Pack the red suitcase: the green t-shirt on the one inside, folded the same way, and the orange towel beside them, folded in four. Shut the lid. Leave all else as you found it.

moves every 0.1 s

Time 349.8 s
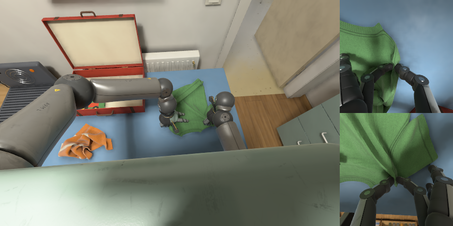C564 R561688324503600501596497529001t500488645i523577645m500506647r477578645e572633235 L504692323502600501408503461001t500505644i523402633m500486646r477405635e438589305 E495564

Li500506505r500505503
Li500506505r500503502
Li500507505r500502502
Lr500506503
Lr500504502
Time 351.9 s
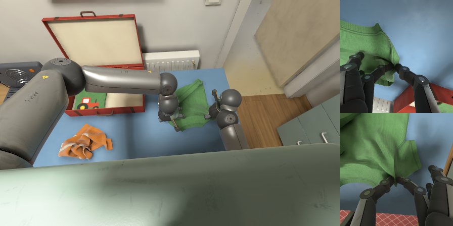C564 R560674328499599517596496529001t500488645i523577645m500506647r477578645e572633231 L503674325499598517408506462001t500505644i523422645m500486646r477417644e436577311 E495564

R497478508507500501500 L499475504507500501500e507466512
R497475509510500501500 L498472506509500501500e510462511
R496471511512500501500 L497468509511500501500e512457510
R495467515513500501500 L496465513513500501500e510458508
R494463519514500501500 L494463518513500502500e511457506
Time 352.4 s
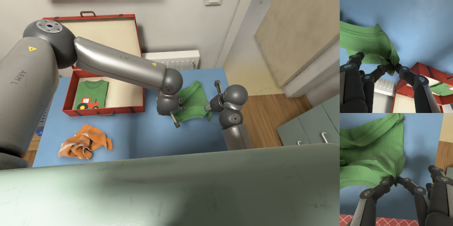C564 R558660335497594535596493528001t500488645i523577645m500506647r477578645e573632231 L502659330497594535408511463001t500505644i523422645m500486646r477417644e441556316 E495564

R493460523514500501500 L494461522514500502500e510462503
R494459525514500501500 L493460526514500501500e508460501
R494459525514500501500 L493460527514500501500e507458498
R493459526515500501500 L492461527515500501500e506466497
R493462526514500501500 L493463526514500501500e499483498
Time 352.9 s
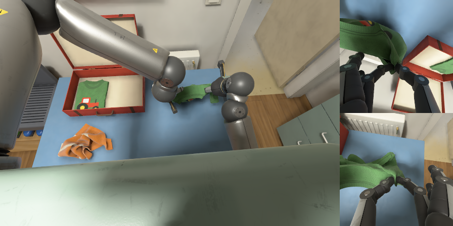C564 R555640347495583556596488526001t500488645i523577645m500506647r477578645e575633239 L499639343495583556407517467001t500504644i523422645m500486646r477417644e445535316 E495564

R493463527513500501500 L493464527512500501500
R492465527511500501500 L492465528510500501500
R492466528509500501500 L492466529510500501500
R492466530509500501500 L493467530510500501500
R492468530510500501500 L493468530510500501500
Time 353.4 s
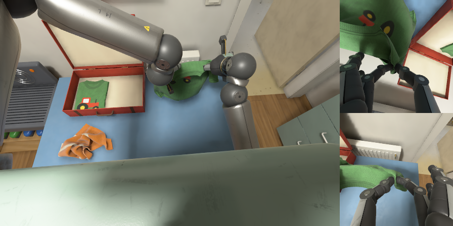C564 R551619365494568573596485523000t500488645i523577645m500506647r477578645e573632254 L495618361494568573407523471001t500504644i523422645m500486646r477417644e440527314 E495564

R493469529510500501500 L493469529509499501500
R493471528509500501500 L493471528509500501500e494487496
R493473526509500501500 L493473526509500501500e494488496
R495477523508500500500 L494477523508500500500e494492497
R496479521507500500500 L496479520507500500500
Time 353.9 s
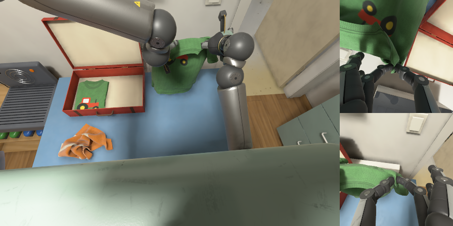C564 R548604381493556583596483520000t500488645i523577645m500506647r477578645e565629266 L491604376493556583407525475001t500504644i523422645m500486646r477417644e437520312 E495564

R496480519506500500500 L497481518506500500500
R496482516505500500500 L497482517505500500500
R497483515504500501500 L496484516504500500500
R497485514503500501500 L497485514503500500500
R497487513503500500500 L497486512503500500500
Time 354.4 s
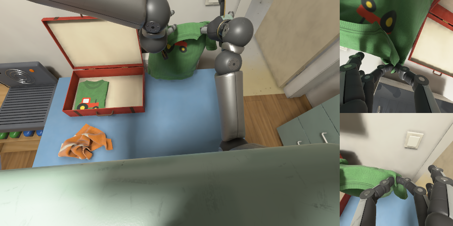C564 R546595390492549587597482519000t500488645i523577645m500506647r477578645e559626274 L490595386492549587407527477001t500504644i523422645m500486646r477417644e435518311 E495564

R497487512503500500500 L498487512503500500500
R498488510503501500500 L498489510503500501500e499496498
R498490509503501500500 L498490509e500495498
R499491508503500500500 L499491508502500500500
R498492507 L498492507503500500500
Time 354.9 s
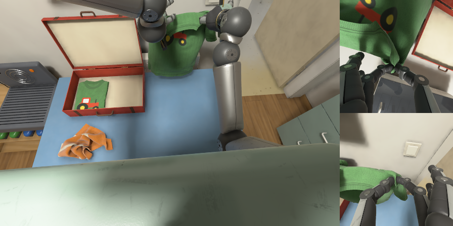C564 R545589397493544589597481517000t500488645i523577645m500506647r477578645e557624279 L489589392492545589407528478001t500504644i523422645m500486646r477417644e434515310 E495564

R498494506502500500500 L498494506
R499494505502500500500 L499495505502500500500
L500496502
R500498500 L500498499
hold
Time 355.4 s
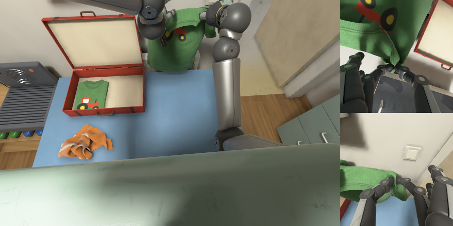C564 R545587399492542590597481517000t500488645i523577645m500506647r477578645e555623280 L488587395492542590406528479001t500504644i523422645m500486646r477417644e434515310 E495564

hold
hold
hold
hold
hold
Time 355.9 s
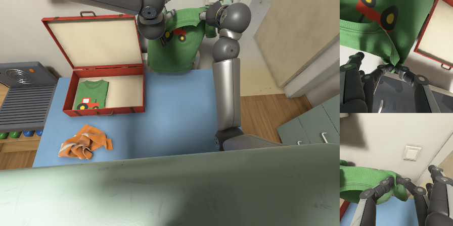C564 R544587400492542590597481517000t500488645i523577645m500506647r477578645e555623281 L488587395492542590406528479001t500504644i523422645m500486646r477417644e434515310 E495564

hold
hold
hold
hold
hold
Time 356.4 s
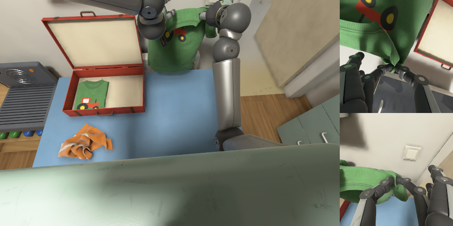C564 R544587400492542590597481517000t500488645i523577645m500506647r477578645e555623281 L488587395492542590406528479001t500504644i523422645m500486646r477417644e434515310 E495564

hold
hold
hold
hold
hold
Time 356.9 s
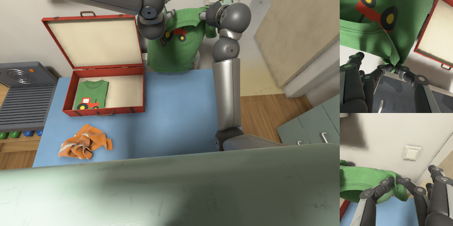C564 R544587400492542590597481517000t500488645i523577645m500506647r477578645e555623281 L488587395492542590406528479001t500504644i523422645m500486646r477417644e434515310 E495564

hold
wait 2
R500499499 L500500499
R501502502 L501505502499500500500
R503505505499500500500 L503511505
R503507507498500500500 L504514506498500500500
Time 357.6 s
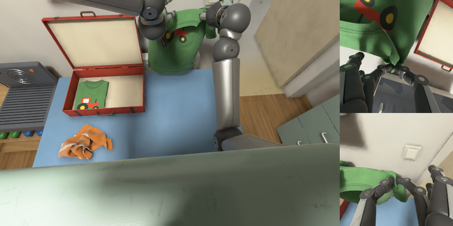C564 R545589401492543590597481517000t500488645i523577645m500506647r477578645e554622281 L489590397492543590406528478001t500504644i523422645m500486646r477417644e435517311 E495564

R503507506498500500500 L505515505
R504508504498500500500 L505515504498500500500e508510504
R504508503498500500500 L504516503e508509503
R503509503498500500500 L504515503498501499500
R503509502498500500500 L504516502498501499500
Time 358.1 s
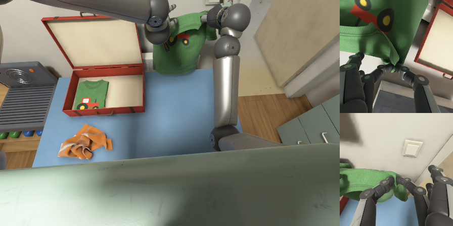C564 R547594404492547588597482518000t500488645i523577645m500506647r477578645e551622281 L492599399492547588406527478001t500504644i523422645m500486646r477417644e438522313 E495564

R503510501498500499500 L503516502498500500500
R503511500498500499500 L503517500498500500500
R503512499498500500500 L502515499497500500500
R502513497497500500500 L502516497497500500500
R501513494497500500500 L502515496497500499500e505507502
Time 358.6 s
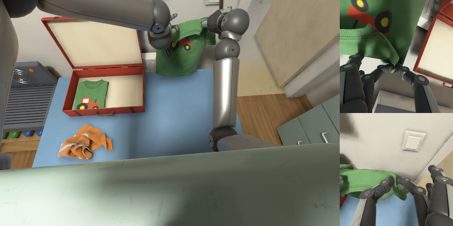C564 R549600404493551586597482519000t500488645i523577645m500506647r477578645e550622280 L493608400492551586406526476001t500504644i523422645m500486646r477417644e440528314 E495564

R501515491497500500500 L501516493496500499500
R501515488496500499500 L500515490496500500500
R501516485496500499500 L500515488496500500500
R500517482496500500500 L500515486496500499500
R500518480496500500500 L500516484496500499500
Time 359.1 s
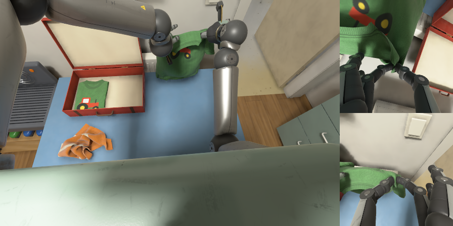C564 R549610398493557582596483520000t500488645i523577645m500506647r477578645e551625274 L494617395493557582407525474001t500504644i523422645m500486646r477417644e440531315 E495564

R501519479495500499500 L500517483496500500500
R502521478494500499500 L500518482495500500500e504507502
R501523475493500500500 L502521479493500499500
R502523472493500500500 L502522476492500499500
R502524469492500499500 L501523472492500500500
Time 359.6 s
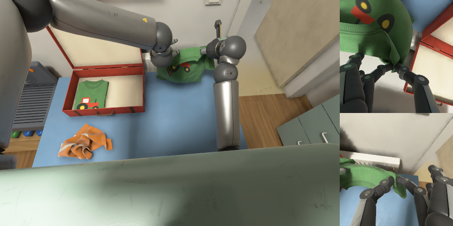C564 R550622386493566575596485522000t500488645i523577645m500506647r477578645e555629264 L494628385494566575407523472001t500504644i523422645m500486646r477417644e440535316 E495564

R502525467491500499500 L502523469492500500500
R502526466491500499500 L502524466491500499500e500510501
R503527464491500499500 L503524466491500499500e500510500
R503528463490500499500 L502525465490500499500e501512502
R502528463489500499500 L503525465489500499500
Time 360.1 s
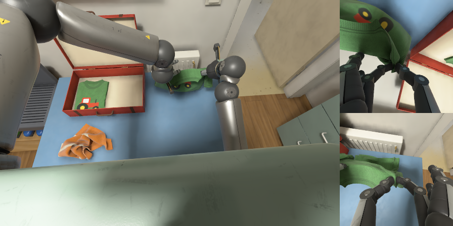C564 R552637367495577563596487524000t500488645i523577645m500506647r477578645e564633251 L496642368495577563407520468001t500504644i523422645m500486646r477417644e440541316 E495564

R502529462488500499500 L502526464488500499500
R503527464489500499500 L502525465488499499500
R501516476493500500500 L501515477
R500505491497500500500 L500504491497500500500
hold
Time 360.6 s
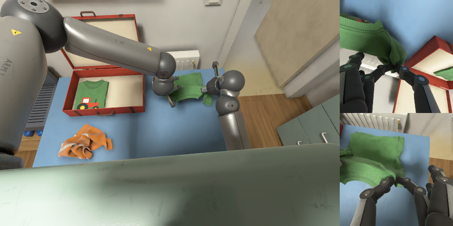C564 R553649353496586551596489526000t500488645i523577645m500506647r477578645e569633242 L497652354495586550408516465001t500504644i523422645m500486646r477417644e440547317 E495564

hold
L500499500
hold
hold
hold
